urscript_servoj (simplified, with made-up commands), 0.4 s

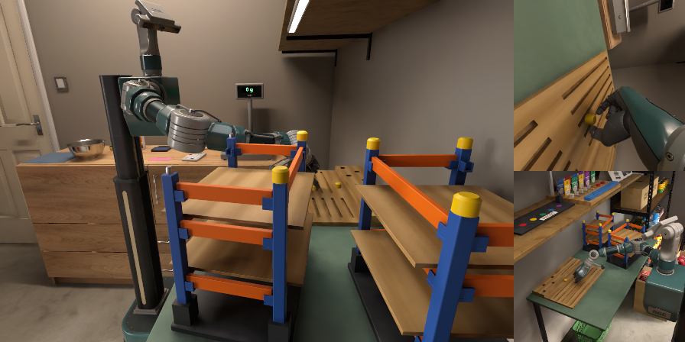R joints 74 48 -88 77 121 -40 -105, 660 -151 39, 58 10 -81, -17 98 0, 14, tips 15 27 124, 16 67 125, 6 44 74, -9 40 66, -21 39 60. Torso joints 741. Base. Camera 510 -1112 400, -6 95 -31, 100 5 -2
servoj([1.2879, 0.8382, -1.5355, 1.3409, 2.1052, -0.6987, -1.8302])
rq_move(218)
set_thumb([0.015, 0.027, 0.124])
set_index([0.016, 0.067, 0.125])
set_middle([0.006, 0.044, 0.074])
set_ring([-0.009, 0.040, 0.066])
set_little([-0.021, 0.039, 0.060])
set_torso([0.741])
set_base([0.000, 0.000, 0.0000])

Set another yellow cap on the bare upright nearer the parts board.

servoj([1.2849, 0.8298, -1.5603, 1.3253, 2.1335, -0.6785, -1.8608])
set_index([0.015, 0.066, 0.125])
set_ring([-0.009, 0.041, 0.066])
set_little([-0.021, 0.039, 0.059])
set_torso([0.740])
